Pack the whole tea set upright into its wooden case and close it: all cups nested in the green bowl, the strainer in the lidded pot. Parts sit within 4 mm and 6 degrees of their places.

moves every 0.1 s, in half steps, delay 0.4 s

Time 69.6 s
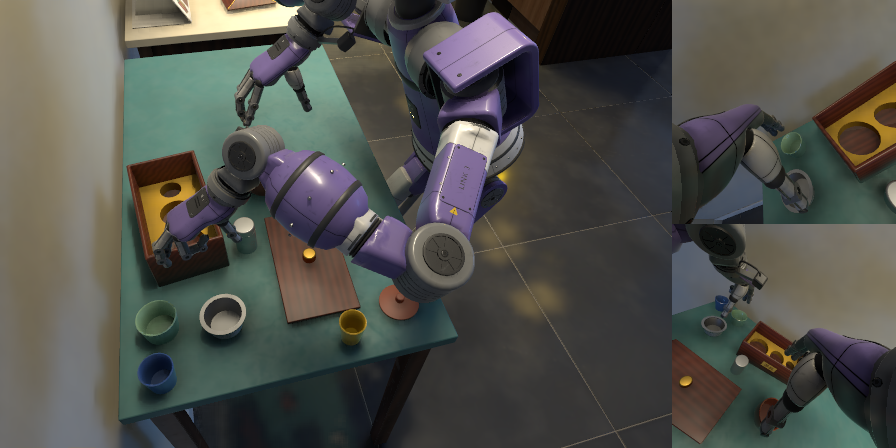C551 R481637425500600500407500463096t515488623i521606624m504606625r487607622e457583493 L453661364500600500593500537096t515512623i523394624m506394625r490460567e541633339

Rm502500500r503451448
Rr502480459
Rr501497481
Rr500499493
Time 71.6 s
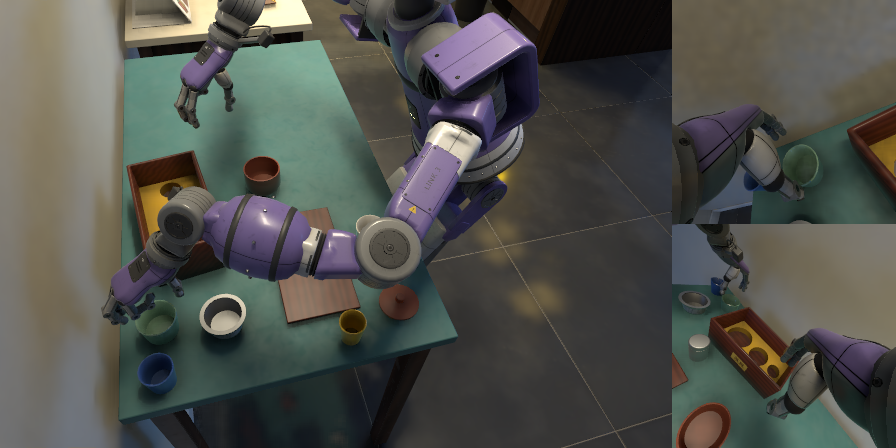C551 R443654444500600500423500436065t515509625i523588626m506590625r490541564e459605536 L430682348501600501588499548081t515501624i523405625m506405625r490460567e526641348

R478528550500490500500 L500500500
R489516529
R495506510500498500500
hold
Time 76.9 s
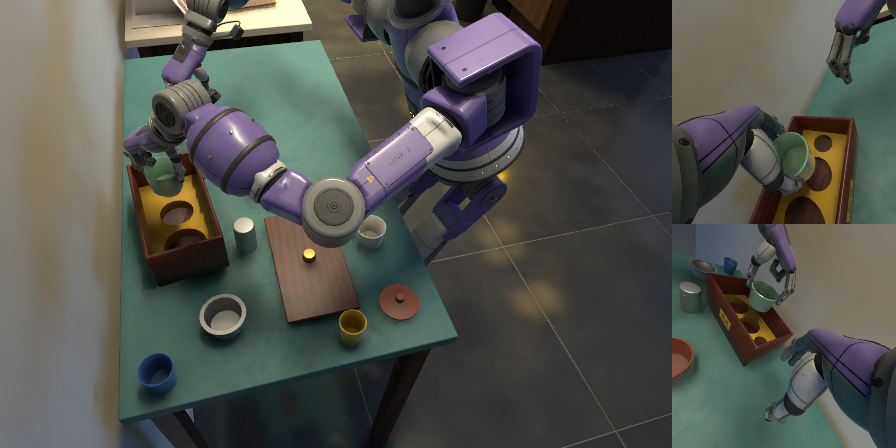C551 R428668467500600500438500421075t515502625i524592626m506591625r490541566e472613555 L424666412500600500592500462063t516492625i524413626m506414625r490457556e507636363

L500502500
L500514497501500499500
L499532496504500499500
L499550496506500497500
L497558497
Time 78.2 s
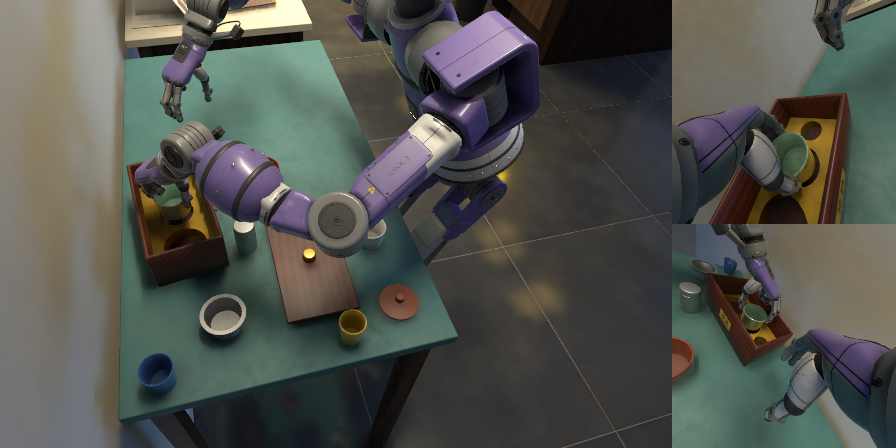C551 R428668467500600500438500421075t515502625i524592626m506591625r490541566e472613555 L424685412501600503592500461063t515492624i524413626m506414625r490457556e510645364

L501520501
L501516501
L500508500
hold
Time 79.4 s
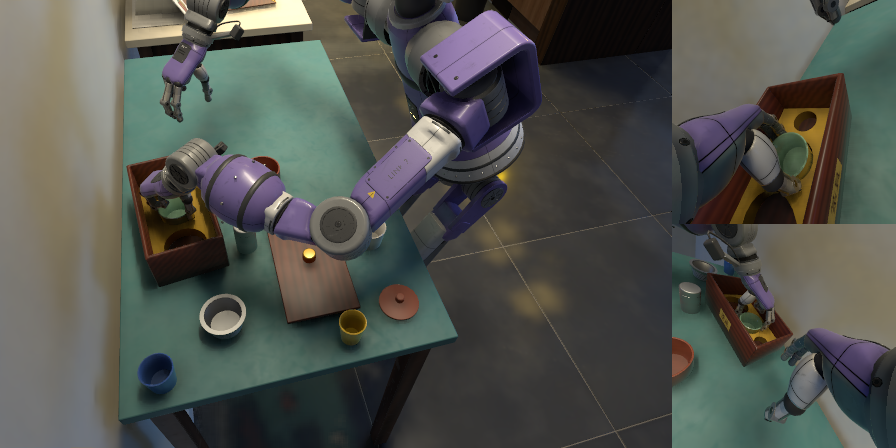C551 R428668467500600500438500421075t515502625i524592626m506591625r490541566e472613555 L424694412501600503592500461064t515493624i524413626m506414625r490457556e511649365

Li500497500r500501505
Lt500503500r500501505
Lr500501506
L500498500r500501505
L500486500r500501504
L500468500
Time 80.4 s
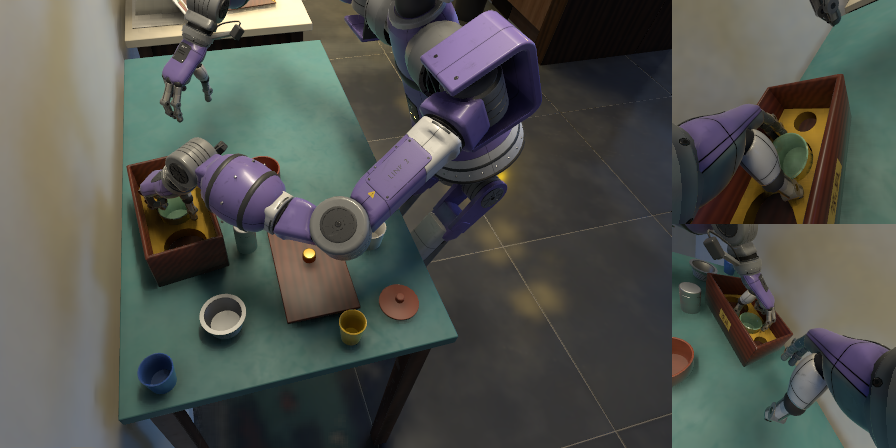C551 R428668467500600500438500421075t515502625i524592626m506591625r490541566e472613555 L424693412501600503592500461077t515499624i524407626m506408625r490460565e511649365

L536456524500514500500t500509500i499491500m500491500
L559472541500522500500i500492500e512492481
L576486553500526500500m500495500e518500481
L584496559500528500500e518506484
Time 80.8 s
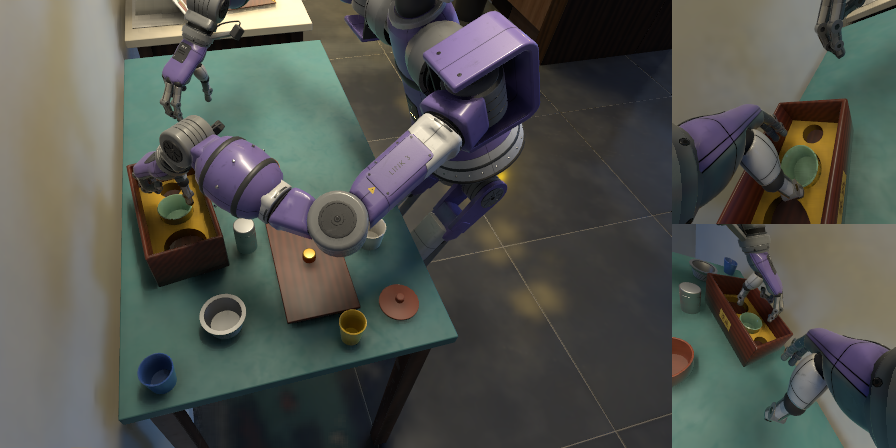C551 R428668467500600500438500421075t515502625i524592626m506591625r490541566e472613555 L425680413501600503592500460077t515499624i524407626m506408625r490460566e509643364

L586504562499528499500
L585510560499528499500
L584512562500530500500
L582518560499528501500
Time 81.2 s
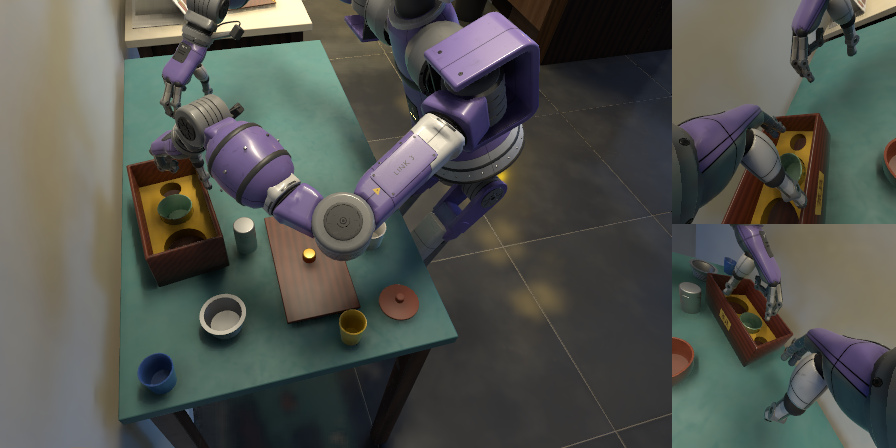C551 R428668467500600500438500421075t515502625i524592626m506591625r490541566e472613555 L435673420500600503586501448094t515508624i524398626m506399625r490460566e512642360

L576524553497526500500
L567528547499524499500
L545530532500516497500
L525528518500510500500
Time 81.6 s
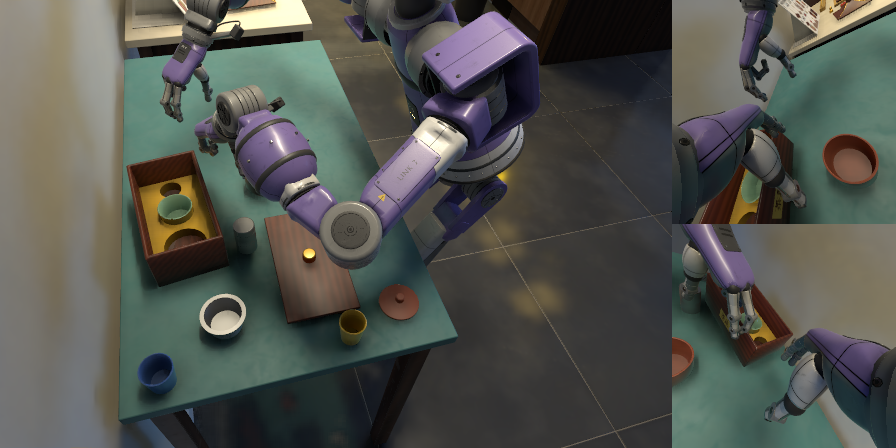C551 R428668467500600500438500421075t515502625i524592626m506591625r490541566e472613555 L455674434500600501571501430095t515508624i524398626m506398625r490460566e515646359

L508516506500504500500
hold
hold
L499516501
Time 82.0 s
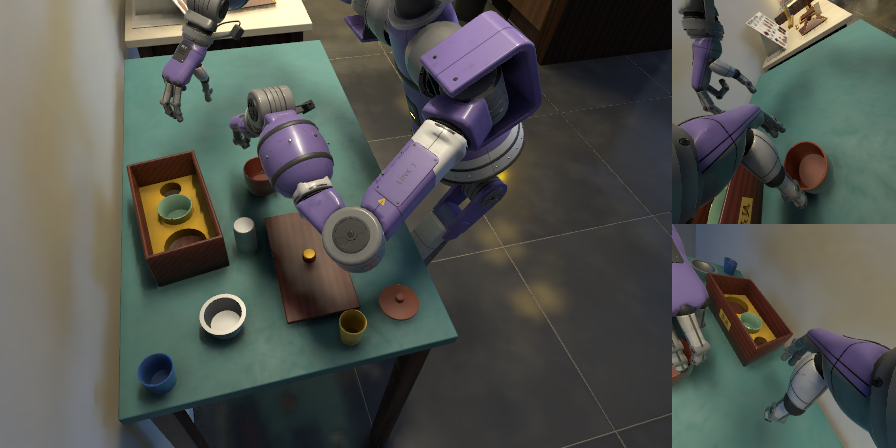C551 R428668467500600500438500421075t515502625i524592626m506591625r490541566e472613555 L467680443500600500561500420095t515508624i524398626m506398625r490460566e517650360

L499532501
L500542500
L499542499
L500536500
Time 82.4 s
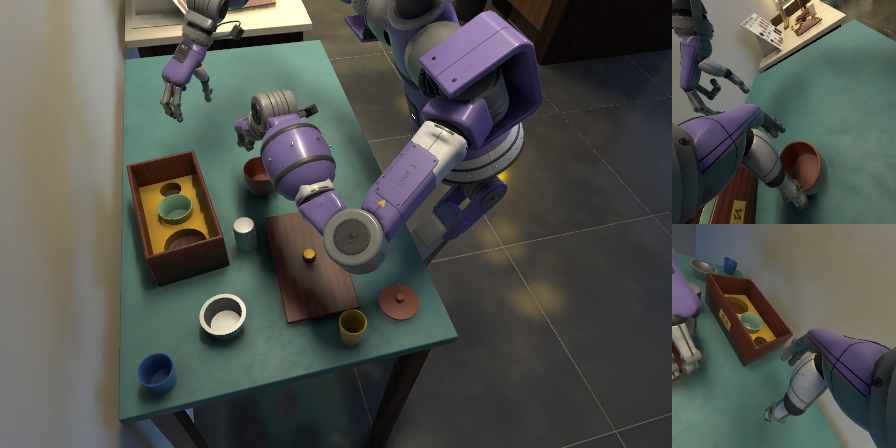C551 R428668467500600500438500421075t515502625i524592626m506591625r490541566e472613555 L468682443500600500560500420095t515508624i524398626m506398625r490460566e517650360

L500526500
L501514499
hold
L500500500
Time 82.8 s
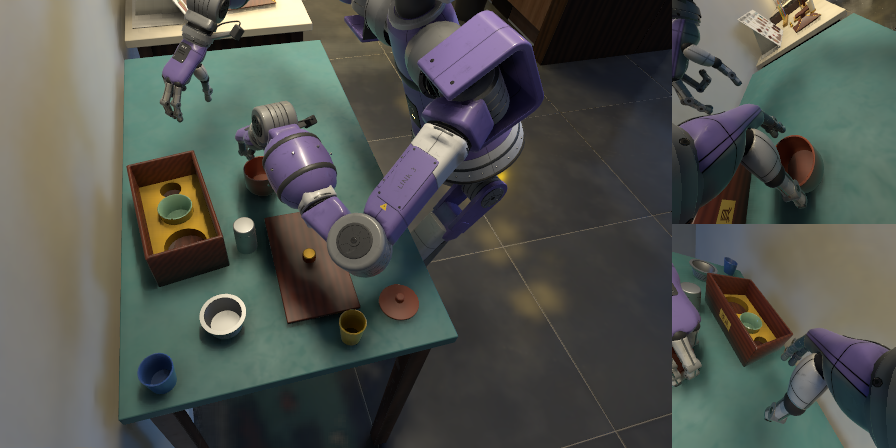C551 R428668467500600500438500421075t515502625i524592626m506591625r490541566e472613555 L468689443500600500560500420095t515508624i524398626m506398625r490460566e519654361

Lt500497500i500501500m500502500
Lt500492500i500507500m500508500
Lt500488500i500511500m500512500
Li500510500m500510500
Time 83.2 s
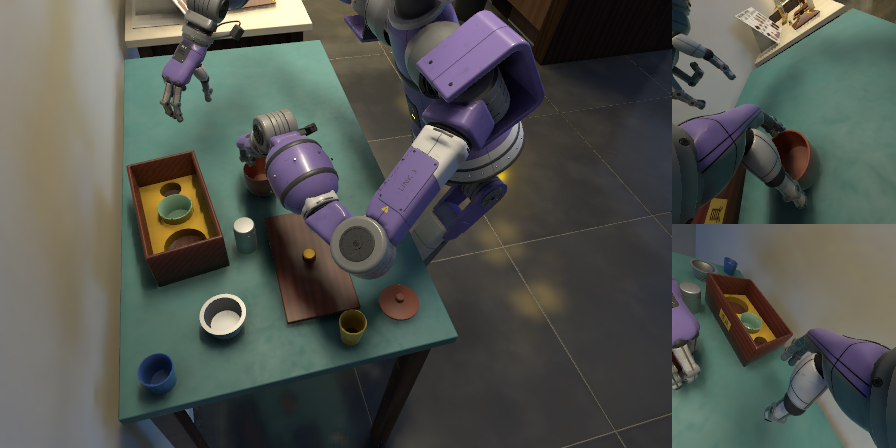C551 R428668467500600500438500421075t515502625i524592626m506591625r490541566e472613555 L468693443500600500560500420095t515508624i524398626m506398625r490460566e521656361

Lt500499500i500498500m501500500
Lt500492501i499499500m500501500
Lt501484502i499503501m500504500r500500497
Lt501481501i499508501m500509500
Lr500500497
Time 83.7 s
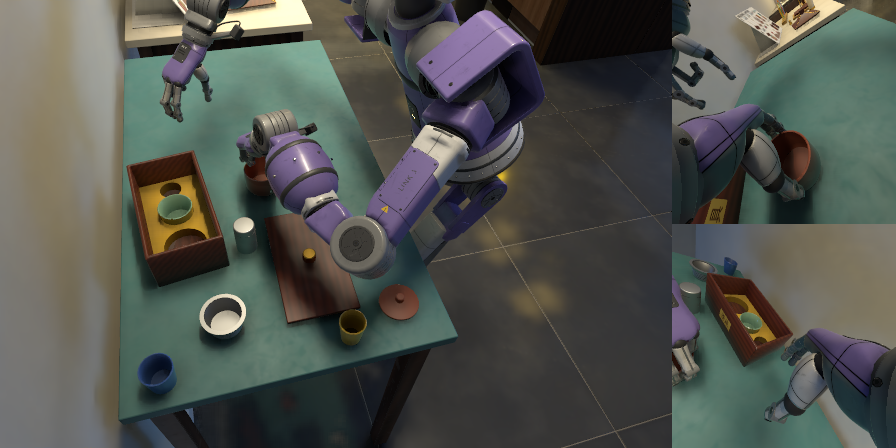C551 R428668467500600500438500421075t515502625i524592626m506591625r490541566e472613555 L468693443500600500560500420079t515501624i524407626m506407626r490460566e521656361

Li500509501m500510499r500500497
hold
Lr500500497
Lt500483500r500499497
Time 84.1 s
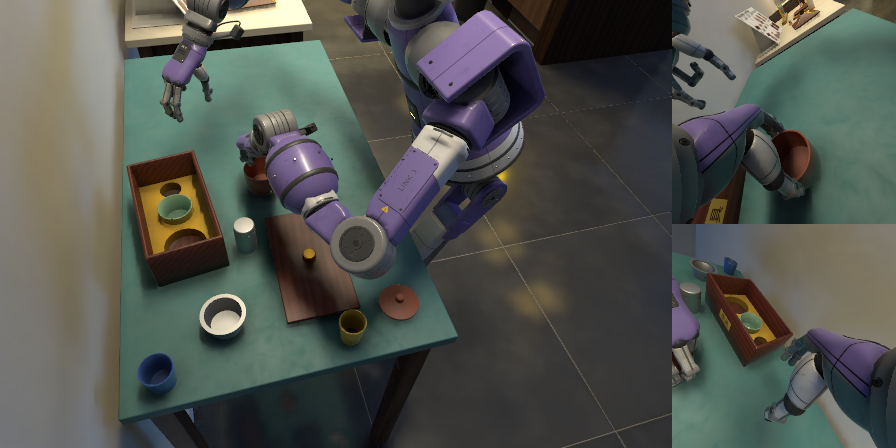C551 R428668467500600500438500421075t515502625i524592626m506591625r490541566e472613555 L468693443500600500560500420078t515498625i523405626m506405626r490460563e521656361

hold
L500492500
L500482500r500499498
L499468499500498500500e490480495
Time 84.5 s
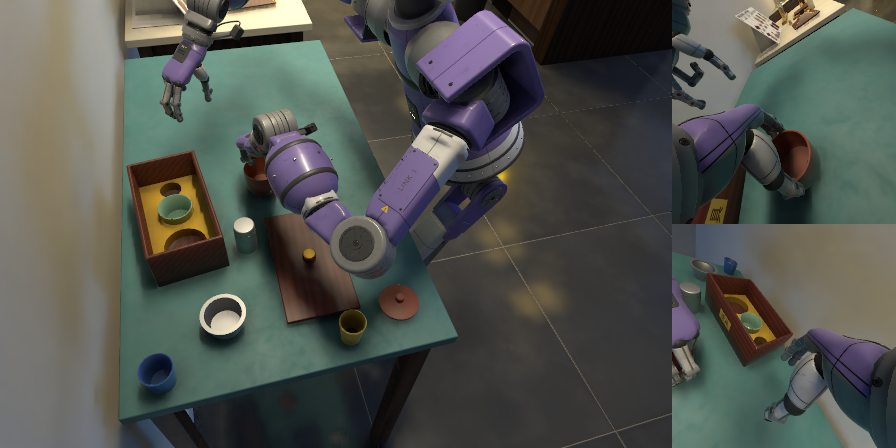C551 R428668467500600500438500421075t515502625i524592626m506591625r490541566e472613555 L468693443500600500560500420077t515498625i524406626m506406625r490460560e520656361

L499458499500494500500e486476494
L495442494500490500500
L492430488500486500500
L483418475500482500500
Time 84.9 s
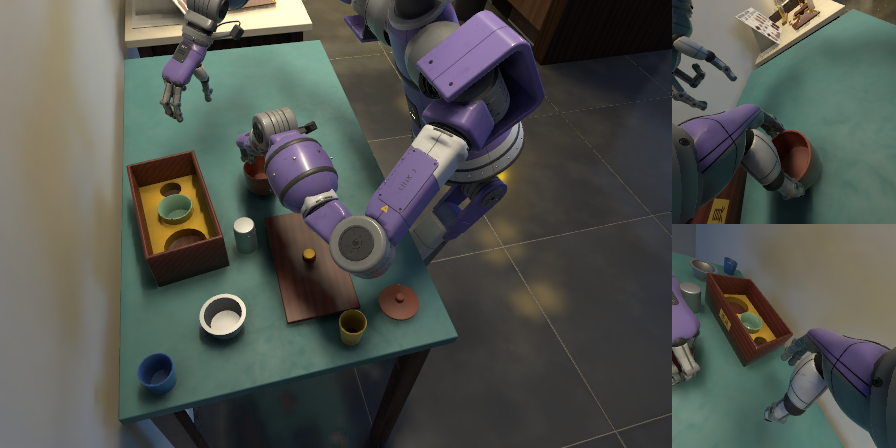C551 R428668467500600500438500421075t515502625i524592626m506591625r490541566e472613555 L468691443500600500560500420077t515498625i524406626m506406625r490458557e520655361

L475418461500480500500
L463426445500478500500
L453442431500478500500
L445460420500478500500
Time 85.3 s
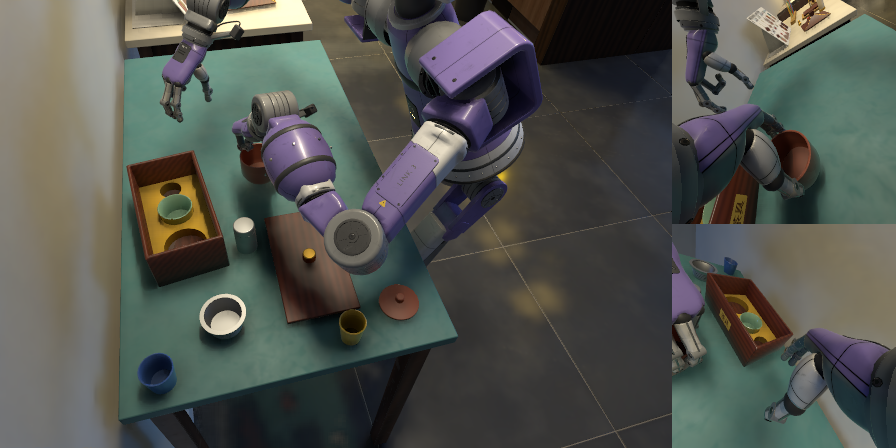C551 R428668467500600500438500421075t515502625i524592626m506591625r490541566e472613555 L467680442500600500565500424077t515498625i524406626m506406625r490458556e517649360

L442476412500478500500
L442490412500478500500
L443500414499476501500
L443504411499476501500
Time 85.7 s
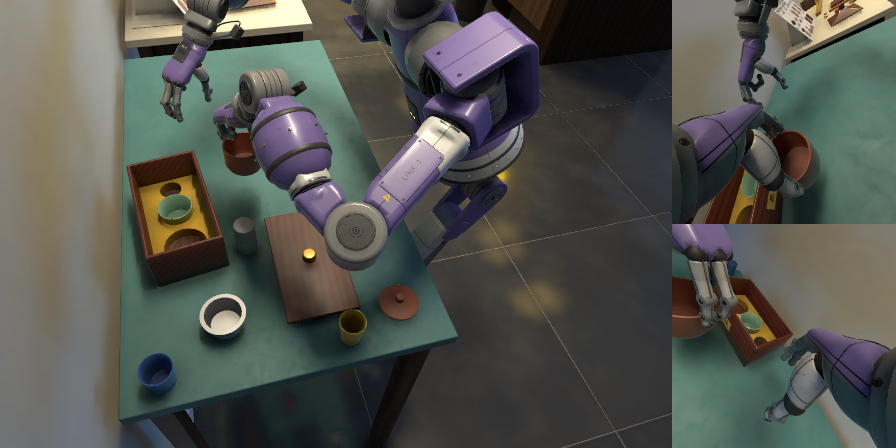C551 R428668467500600500438500421075t515502625i524592626m506591625r490541566e472613555 L460665431500600500576500435077t515498625i524406626m506406625r490458556e516641356

L443506414499478501500e509488489
L445508420500480500500
L452510427500482500500
L464514446499488501500
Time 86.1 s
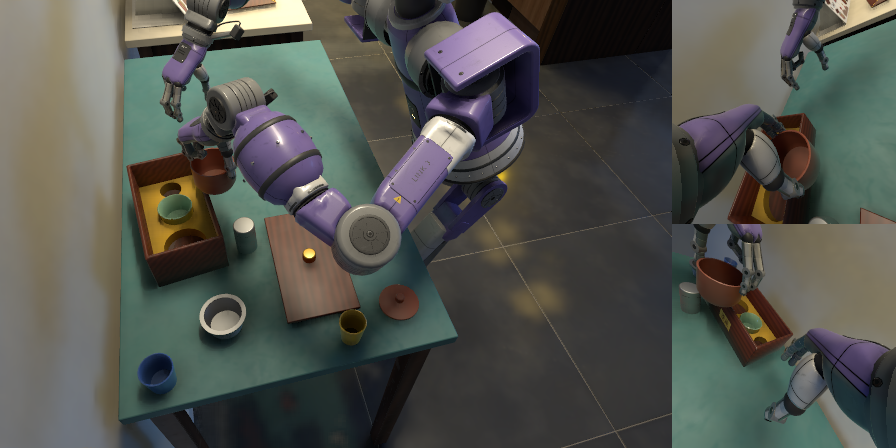C551 R428668467500600500438500421075t515502625i524592626m506591625r490541566e472613555 L446662410500600500587500450077t515498625i524406626m506406625r490458556e520638351

L479512468499494501500
L491508487
hold
L500500500499498501500
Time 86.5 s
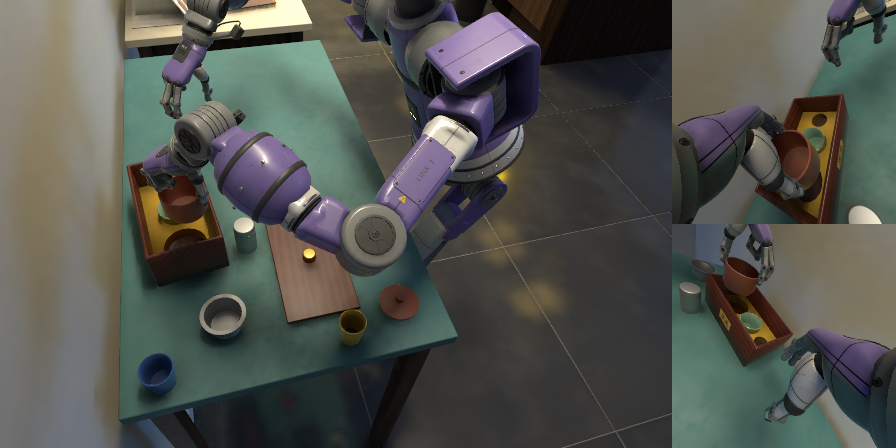C551 R428668467500600500438500421075t515502625i524592626m506591625r490541566e472613555 L435664394501600501593499463077t515498625i524406626m506406625r490458556e520636350

hold
hold
L500516500501500501500
L500534500
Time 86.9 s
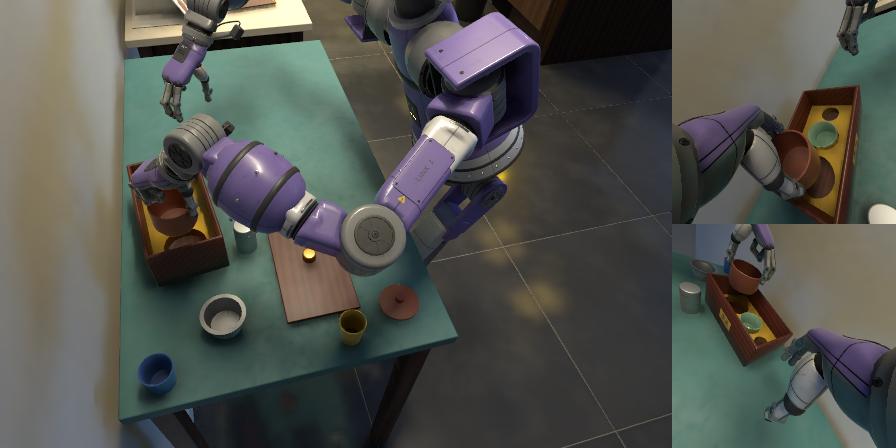C551 R428668467500600500438500421075t515502625i524592626m506591625r490541566e472613555 L433666391500600500593500464077t515498625i524406626m506406625r490458556e520637351

L500550500
L500556500501500499500
L501558501
L501550501
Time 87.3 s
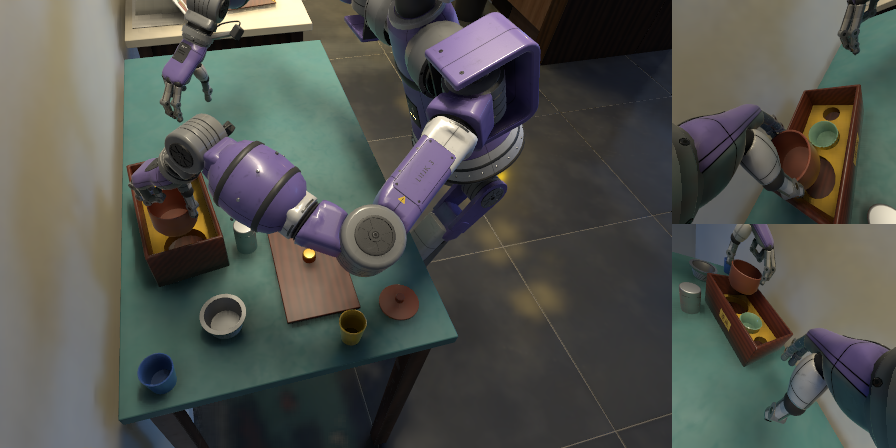C551 R428668467500600500438500421075t515502625i524592626m506591625r490541566e472613555 L433667391500600500594500465077t515498625i524406626m506406625r490458556e520637350

L500540500
L500528500
L500522500
L500522500
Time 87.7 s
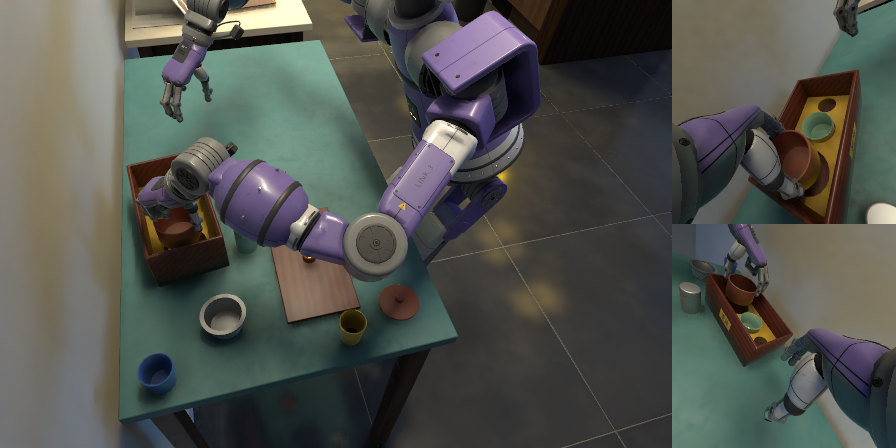C551 R428668467500600500438500421075t515502625i524592626m506591625r490541566e472613555 L433678391500600501594500465077t515498625i524406626m506406625r490458556e522643351

L500522500
L500524500
L500520500
L500516500
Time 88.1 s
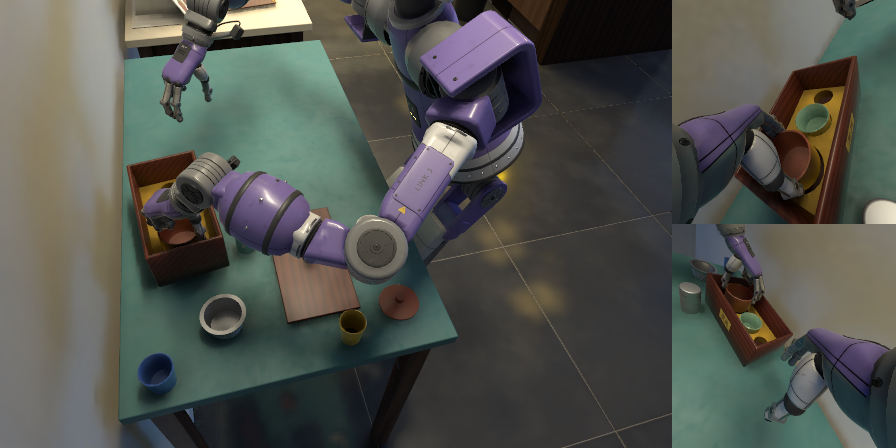C551 R428668467500600500438500421075t515502625i524592626m506591625r490541566e472613555 L433686391500600501594500465077t515498625i524406626m506406625r490458556e524646353

hold
hold
hold
R510502488500498500500 L500502500t500492500i500504500m500505500
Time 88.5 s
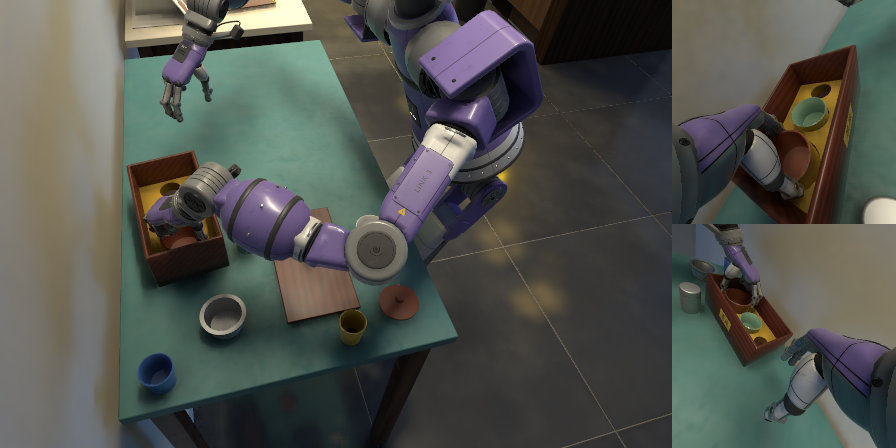C551 R428668467500600500438500421075t515502625i524592626m506591625r490541566e472613555 L433690391500600501594500465077t515499625i524406626m506406625r490458556e524648353

R527504473500494500500 Lt501500500i500501500m500501500
R546506452500486500500 Lt500501500i500499500m500499500
R561506439500478500500e473494468 Lt500501500i500498500m500498500
R573508428500472500500 Lt500501500i500498500m500498500e502494496
R578508426500468500500 Lt500502500i500497500m500497500
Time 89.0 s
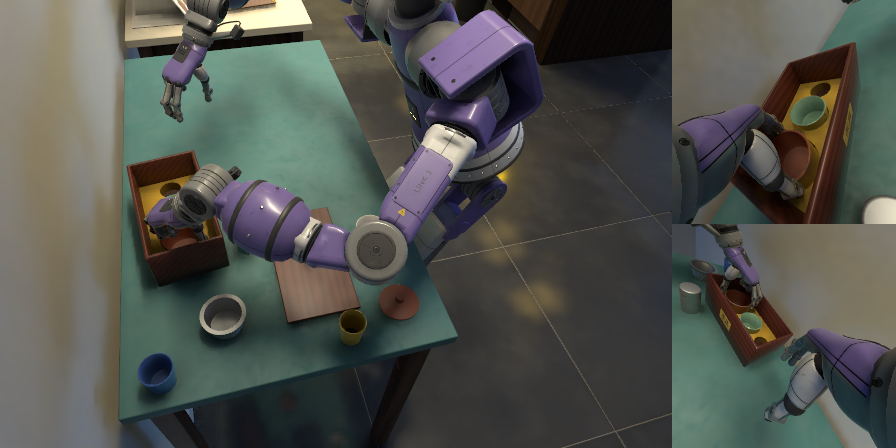C551 R429668466500600500439500421075t515502625i524592626m506591625r490541566e472613555 L433691391500600501594500465078t515499625i524406626m506406625r490458556e524648353

R583510424500466500500 Lt500503500m500497500
R585510427500466500500 Lt500503500m500497500r500501503
R588510430500466500500 L500500500t500503500r500501505
R589508435500466500500 L500498500r500502506
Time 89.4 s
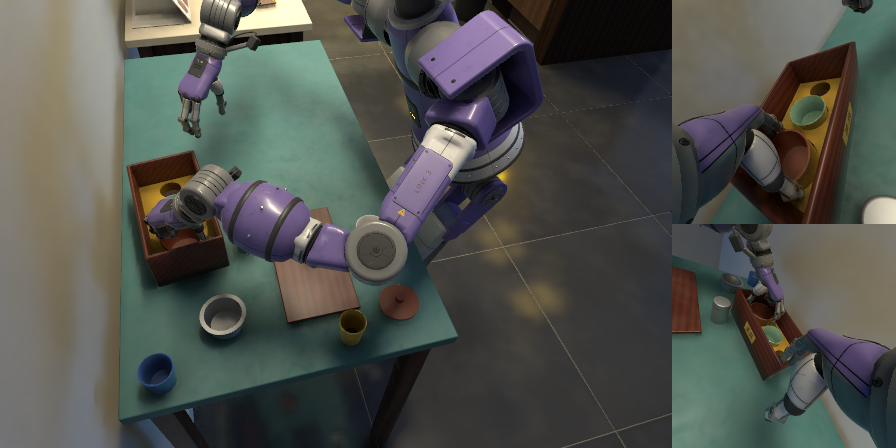C551 R441669454500600500450500413075t515502625i524592626m506591625r490541566e467612549 L433691391500600501594500465082t515501624i524404626m506404625r490458556e524648353

R592508438499466499500e468500429 L500484500i500499500r500501506
R595508440499466499500 L500464500
R595508443500466500500 L500442500r500500503
R597508446500466500500 L502430496t500502500i500498500m500498500
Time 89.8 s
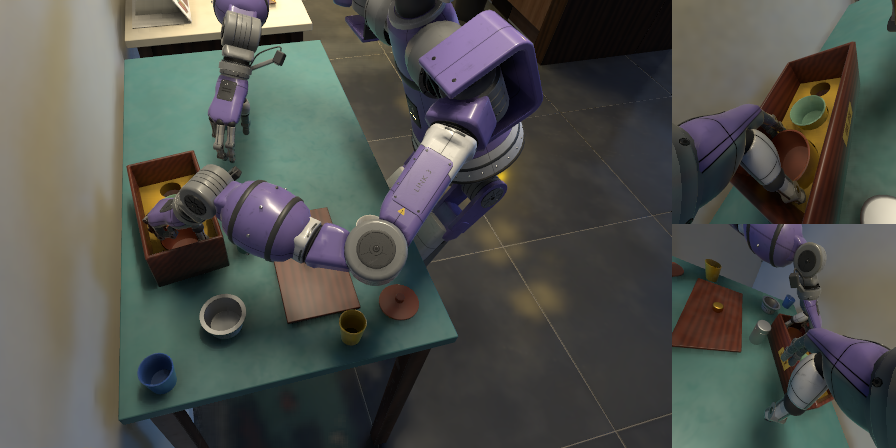C551 R459671439500600501473500404075t515502625i524592626m506591625r490541566e459614537 L433691391500600501594500465089t515505624i524401626m506400625r490459559e524648353

R600508449499466499500 L512434481
R603508449499466499500 L524446461500496500500
R603510452499466499500 L541464438500494500500
R601512453500468500500 L553480419500494500500
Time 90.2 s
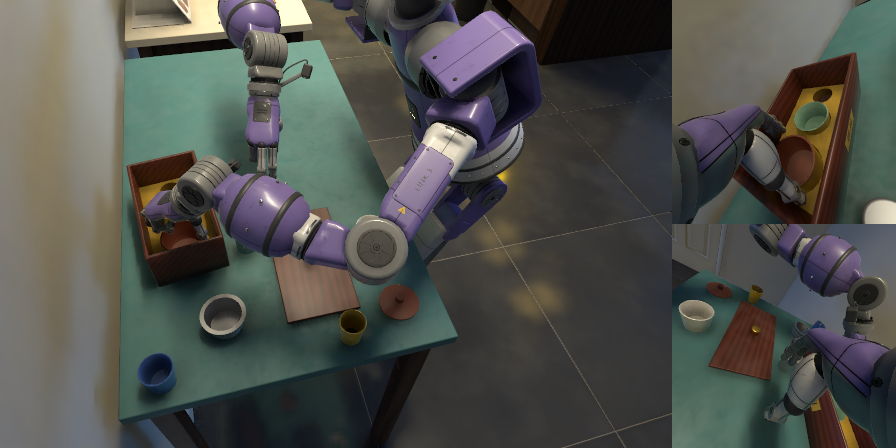C551 R478673426500600501498501400075t515502625i524592626m506591625r490541566e453614520 L433684391500600501594501465091t515506624i524400626m506400625r490460565e523645352

R601512456500468500500e509510394 L559492408500494500500e577480457
R602516458500466500500e517510395 L559500405500492500500e580480462
R595520462499470499500 L558512409501492499500e578484469
R585524466499474499500 L556524410499492499500
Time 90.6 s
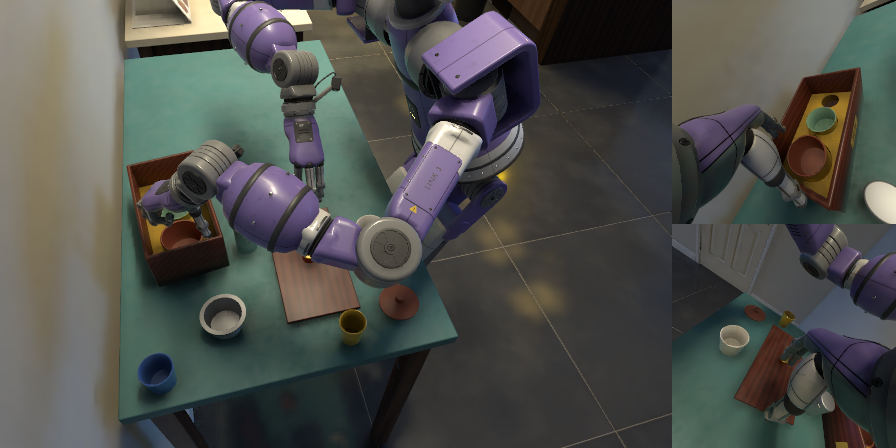C551 R502675415500600500526500403075t515502625i524592626m506591625r490541566e451619495 L440673382499600501595501468095t515508624i524398626m506398625r490460566e532640344

R559528476497482500500 L550542422499494499500
R533526486499490501500 L539552439500494500500
R513516496 L521550464
L509540483499496499500
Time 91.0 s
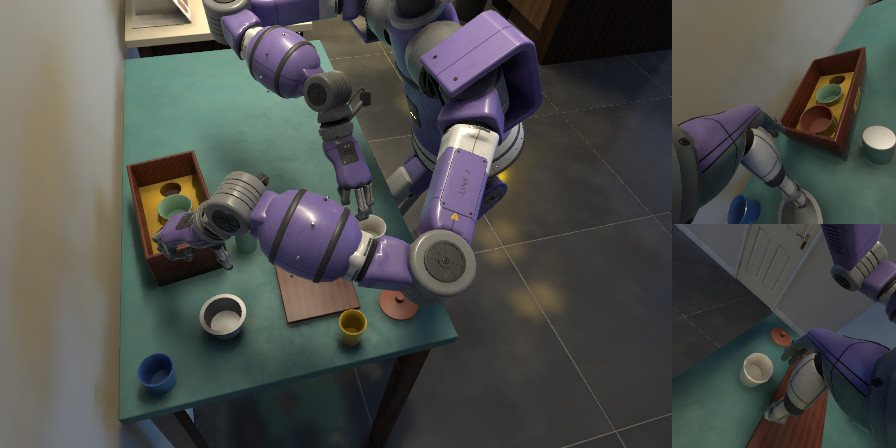C551 R521678407500600501545501410075t515502625i524592626m506591625r490541566e454620478 L450673365499600501596501472095t515508624i524398626m506398625r490460566e545637339

L503524497499498499500
R500500500 L500508500
hold
hold
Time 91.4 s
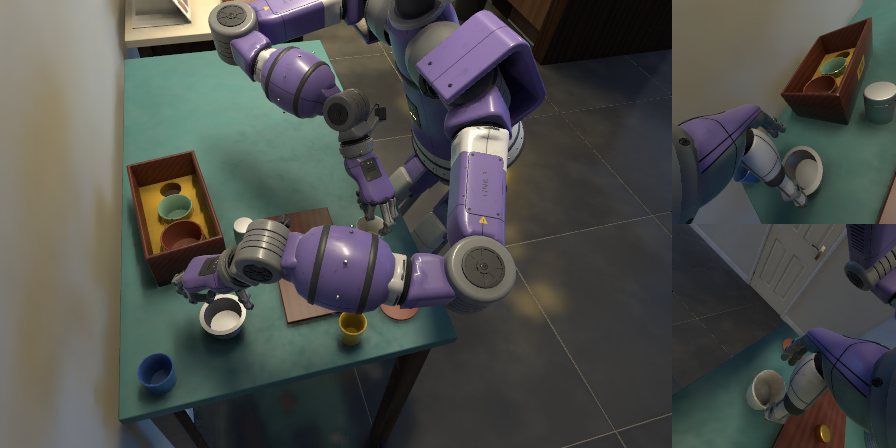C551 R530683404499600500552500415075t515502625i524592626m506591625r490541566e457625469 L459682352499600501597501476095t515508624i524398626m506398625r490460566e556637337

L500512500
L500524500
L500534500
L499534501
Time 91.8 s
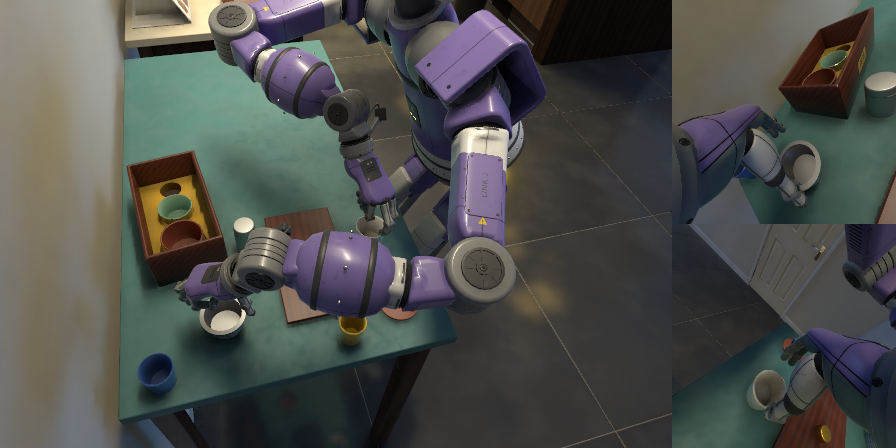C551 R530683404499600500552500415075t515502625i524592626m506591625r490541566e457625469 L459685351500600500597500477095t515508624i524398626m506398625r490460566e556637337

L499530501
L500522500
L501510499
hold
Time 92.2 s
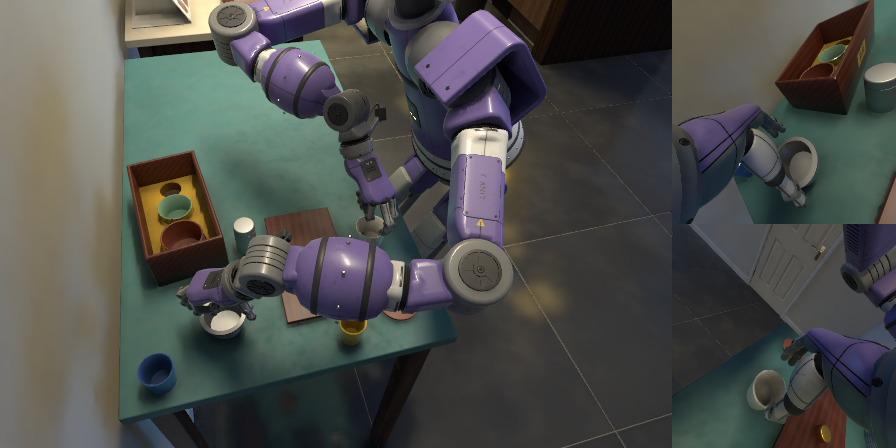C551 R530683404499600500552500415075t515502625i524592626m506591625r490541566e457625470 L459690351500600500597500477095t515508624i524398626m506398625r490460566e556639337

L500500500
Lt500498500m500503500
Lt500492500i499506500m500508500
Lt500488500i499510500m500512500
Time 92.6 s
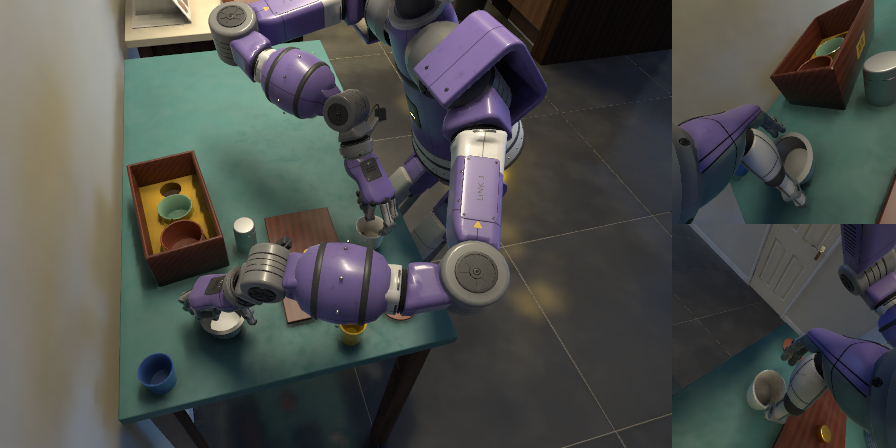C551 R530683404499600500552500415075t515502625i524592626m506591625r490541566e457625470 L459694351500600500597500477095t515508624i524398626m506398625r490460566e556641338

Lt500490500i500509499m500505500
Lt500501500i500504500
Lt500494501i500499501m500503500r500500499
Lt501486501i499502501m500506500r500500497
Lt501480501i499505501m500509500
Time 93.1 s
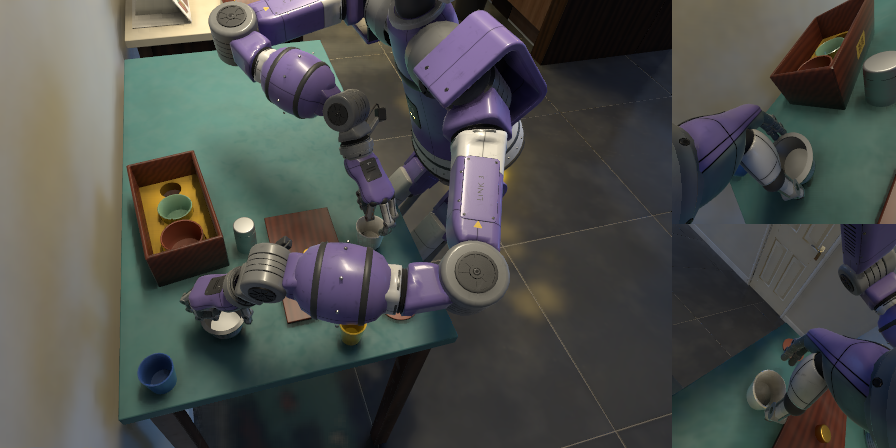C551 R529683404499600500552500415075t515502625i524592626m506591625r490541566e457625470 L459694351500600500597500477078t515500624i523406626m506407625r490460566e556641338

Lt500483500i499507500r500500497
Li500507501m500510499r500500497
Lm500511499
Lr500500497
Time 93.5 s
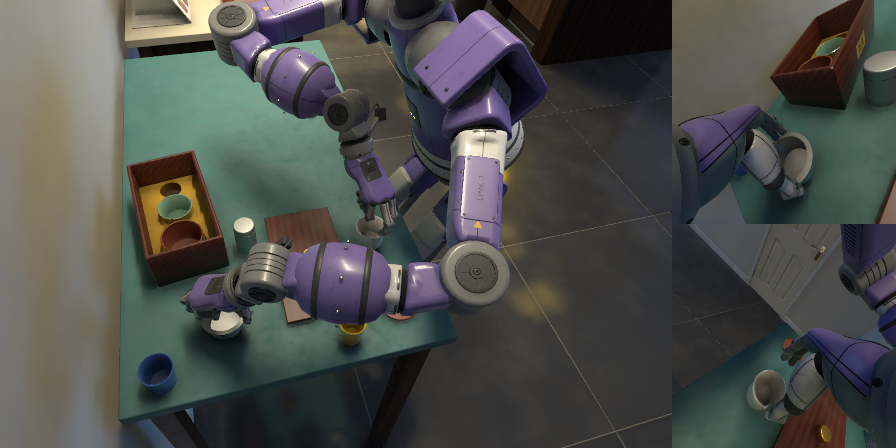C551 R529683404499600500552500415075t515502625i524592626m506591625r490541566e457625470 L459694351500600500597500477077t515498625i523405626m506407625r490460564e556641338

hold
Lr500499497
L500492500
L500482500
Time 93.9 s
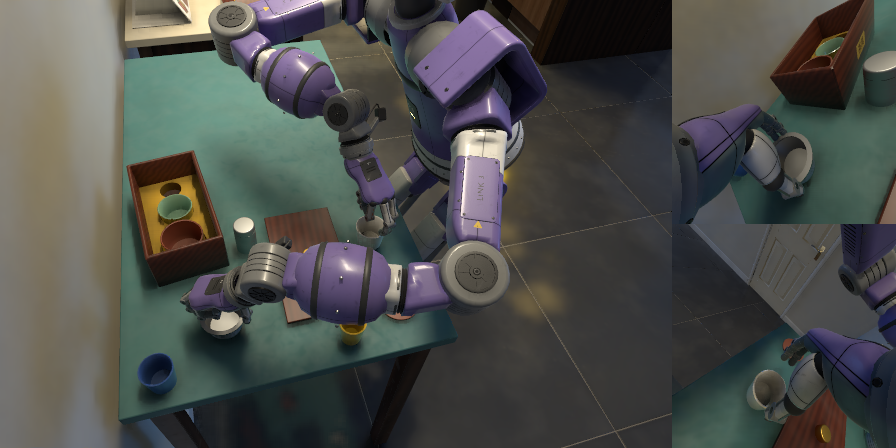C551 R529683404499600500552500415075t515502625i524592626m506591625r490541566e457625470 L459694351500600500597500477076t515498625i524406626m506407625r490460560e556641338

L500470500r500499499
L499462501t501487498i499507499m500508499
L497446503500502500500t501489498i500509498m500508499r500499499
L494432508500504500500t499503500i500493499m500501501r500502510
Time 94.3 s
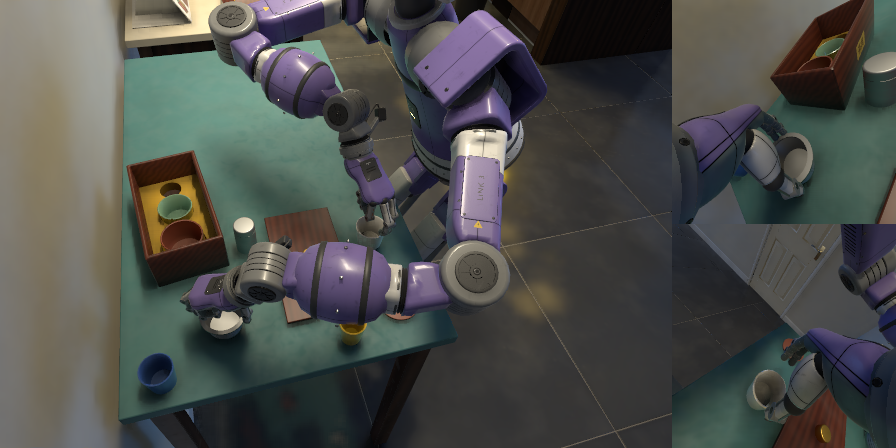C551 R529683404499600500552500415075t515502625i524592626m506591625r490541566e457625470 L459693351500600500597500477072t515496625i524408626m506409625r490459557e556641338

L488420519500504500500t499501501i501495500m500503502r500502510e482474495
L482422530t499500501i500502500m500503501e470476497
L486450521500502500500i500502499m500505500
Lt500496500i500503500m500506500
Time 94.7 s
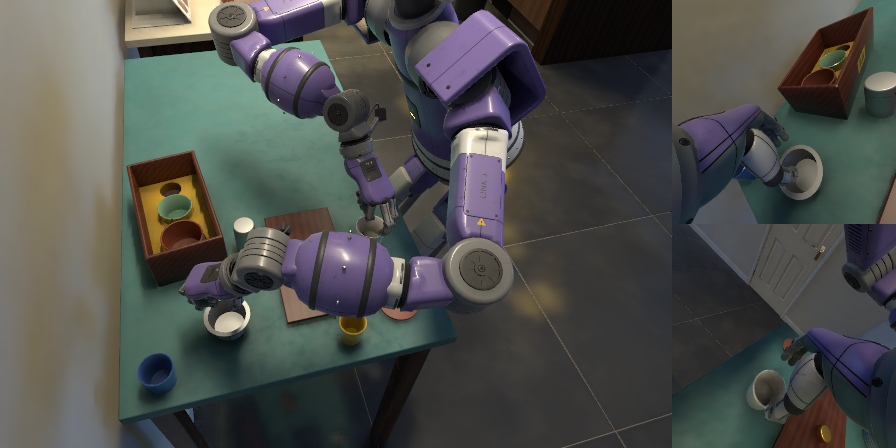C551 R530683404499600500552500415075t515502625i524592626m506591625r490541566e457625470 L459683351500600500597500476040t516476623i523419626m506422624r490458557e556638337

L500498500t500496500i500504500m500505500
Lt500496500m500505500
L500500500t500496500i500504500m500505500
Lt500496500i500505500m500505500
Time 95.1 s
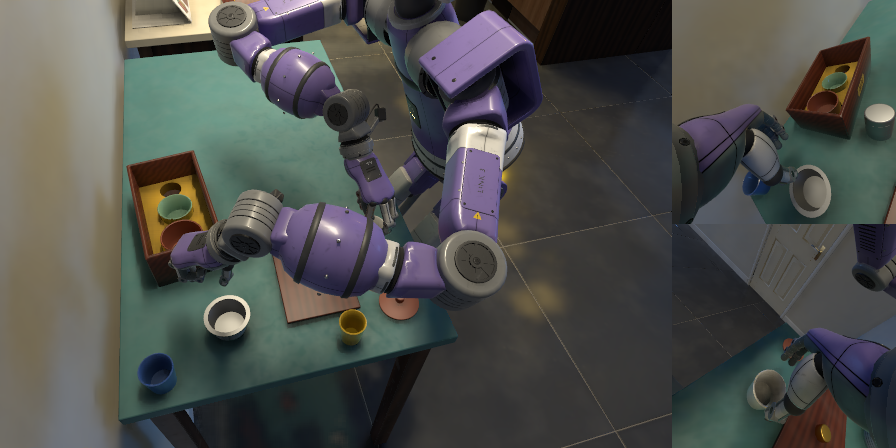C551 R529683404499600500552500415075t515502625i524592626m506591625r490541566e457625470 L456671356500600500597500474041t515477625i524415625m506427625r490460566e551634336

Lt500496500i500505500m500505500
Lt500496500i500505500m500505500
Lt500496500i500506500m500505500
Lt500496500i500506500m500505500
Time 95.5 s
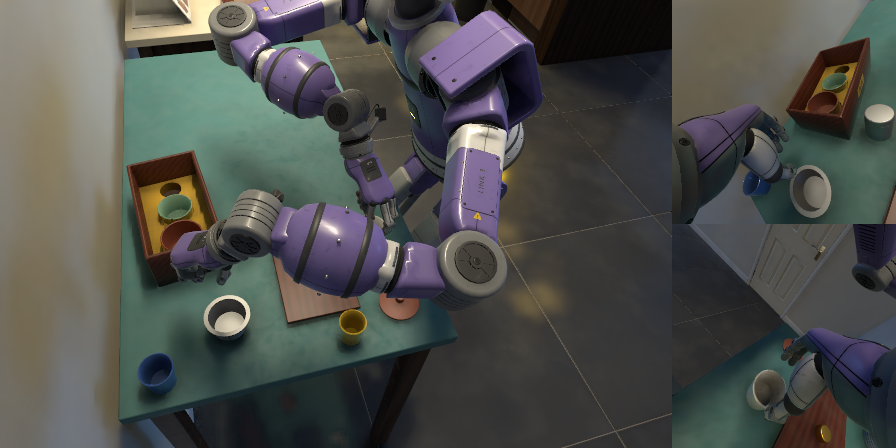C551 R529683404499600500552500415075t515502625i524592626m506591625r490541566e457625470 L456671356500600500597500474031t515472625i524420626m506432625r490460566e551634336

Lt500496500i500506500m500505500
Lt500496500i500506500m500506500
Lt500495500i500506500m500506500
Lt500495500i500506500m500506500
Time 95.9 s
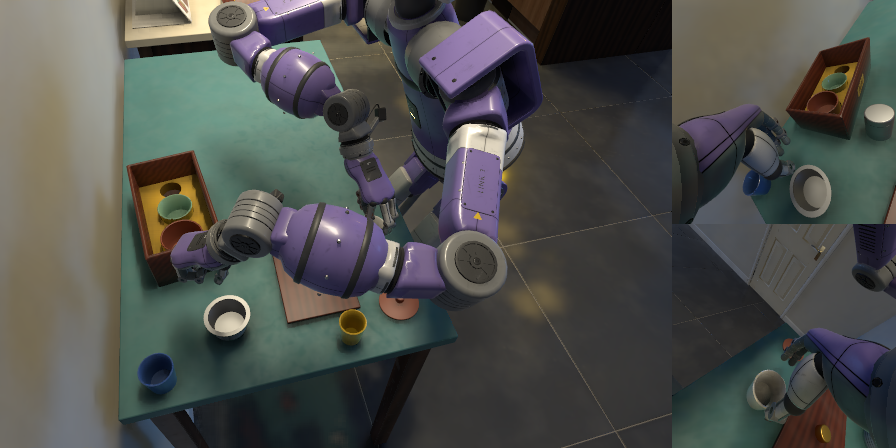C551 R530683404499600500552500415075t515502625i524592626m506591625r490541566e457625470 L456671356500600500597500474019t515467625i524428626m506439626r490460566e551634336

Lt500495500i500506500
L501500499t500505500m500493500
L509504492t500512500i500497500m500486500
L515508484t500517500i500490500m500482500
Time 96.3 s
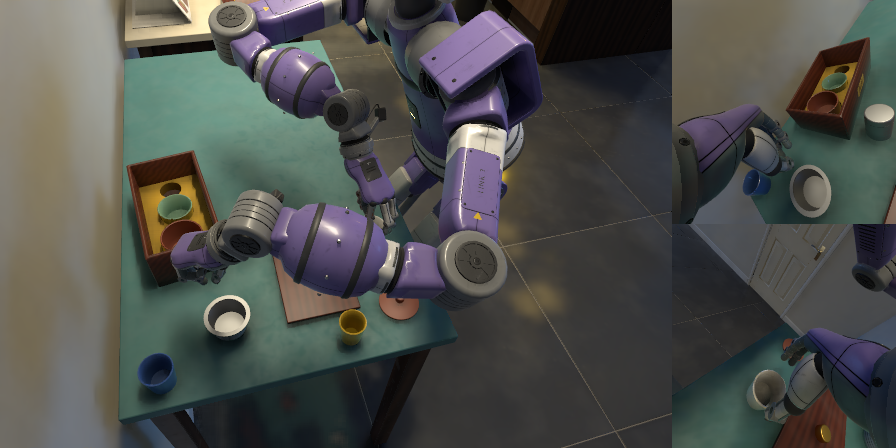C551 R530683404499600500552500415075t515502625i524592626m506591625r490541566e457625470 L456671356500600500597500474006t515462625i524435626m506446626r490460566e551634336

L521520478500498500500t500518500i500485500m500483500
L521534478t500518500i500483500m500483500
L516550482500496500500t500518500i500483500m500483500
L509558489t500518499i500483499m500483499
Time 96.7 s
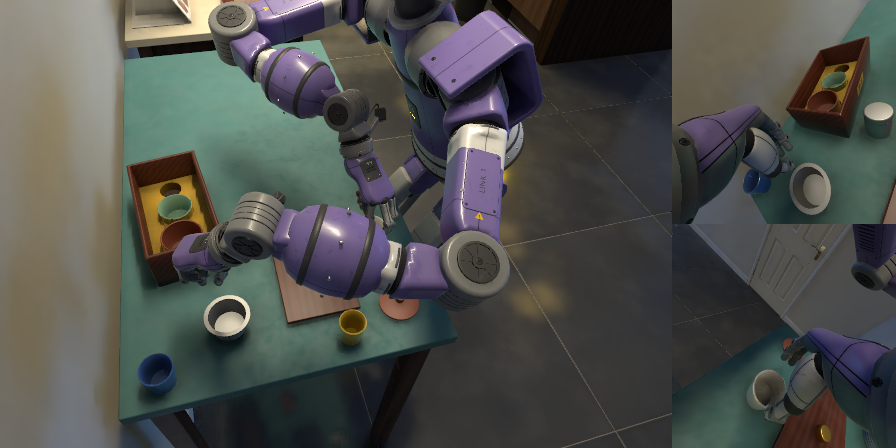C551 R529683404499600500552500415075t515502625i524592626m506591625r490541566e457625470 L457671355500600500597500474015t515468625i524437626m506438626r490460566e552634336

L504550496t500517499i500483499m500483499
L501534499500498500500t500515499i500488500m500486499
L500518500i500493500m500491500
Li500496500
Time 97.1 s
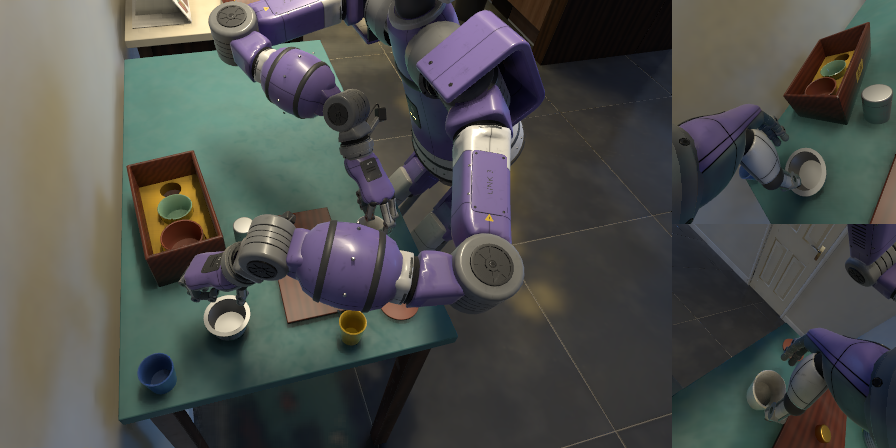C551 R530683404499600500552500415075t515502625i524592626m506591625r490541566e457625470 L461679351500600500597500476060t515491625i524416626m506415626r490460566e557634336

hold
hold
L499512499
L499524499
